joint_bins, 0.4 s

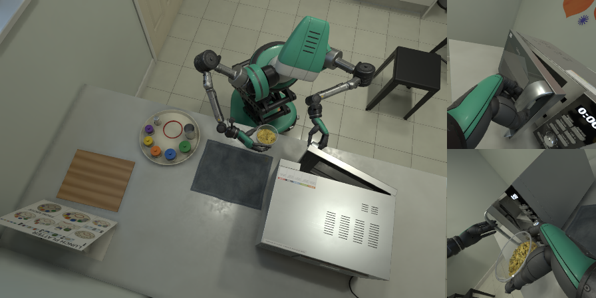R joints 62 142 -61 131 39 51 143, 428 -313 171, 16 97 -19, 99 -17 -2, 96, tips 13 -14 122, 21 107 124, 4 102 126, -13 100 122, -28 101 104. L joints 135 16 -86 107 46 -78 151, 595 -150 219, 46 -74 -50, -85 -52 -1, 22, tips 16 -29 123, 22 -64 125, 3 -69 125, -13 -66 121, -28 -63 109. Torso joints 52. Base. Camera 857 -769 1522, -32 17 -93, 47 88 0

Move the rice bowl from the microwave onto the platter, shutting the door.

128 128 128 128 128 128 128 236 128 128 128 128 128 128 128 128 128 128 128 128 128 128 128 131 70 121 57 125 114 136 20 128 128 128 128 127 129 128 128 129 128 128 128 128 128 128 128 128 128 128
